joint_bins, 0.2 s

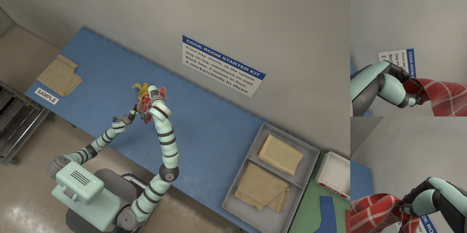R joints 117 40 -48 53 118 -86 26, 583 -21 621, 26 27 -93, 65 66 38, 0, tips 13 31 105, 18 44 106, 4 44 107. L joints 30 9 -15 110 3 -19 148, 555 58 388, 32 -70 64, -95 -27 18, 26, tips 13 -20 105, 18 -58 105, 4 -58 105. Torso joints 288. Base. Camera 215 -407 1707, 28 20 -94, 53 -85 -2

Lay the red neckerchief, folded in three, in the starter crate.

128 128 128 128 128 128 128 0 128 128 128 128 128 128 128 128 128 128 128 128 128 128 128 128 59 128 126 128 128 130 128 128 130 128 128 128 128 128
